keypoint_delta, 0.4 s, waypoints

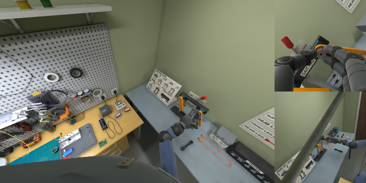R 496 681 383, 85 6 52, 21 87 -45, 14, tips 0 -19 175, 15 18 178, -15 18 177. Base. Camera 960, 0 73 69, 100 0 0

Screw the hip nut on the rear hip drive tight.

R500501499506509490494489512t500509497i500491496m500493498 B500500500
